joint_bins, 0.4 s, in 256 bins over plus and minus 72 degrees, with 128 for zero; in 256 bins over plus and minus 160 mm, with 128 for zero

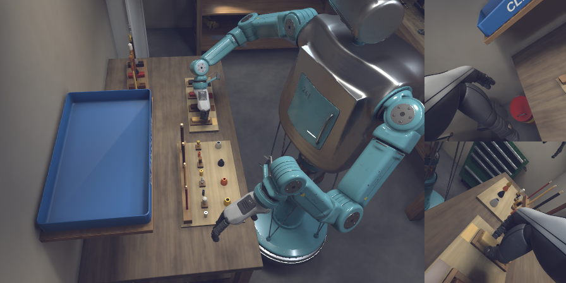R joints 4 61 -24 91 99 -55 -78, 347 -359 38, 1 1 -100, 31 95 2, 7, tips 16 32 124, 16 65 125, 7 45 63. L joints 43 17 -10 108 18 -106 15, 536 247 293, 0 0 -100, -100 0 0, 96, tips 15 12 123, 21 -106 124, 4 -106 125. Torso joints 395. Base. Camera 782 552 1104, -30 -56 -77, -90 43 4

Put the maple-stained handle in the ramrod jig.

128 129 128 129 128 128 128 32 128 123 129 128 133 129 128 128 128 128 128 128 128 128 128 128 255 128 128 128 128 128 128 128 128 128 128 128 128 128
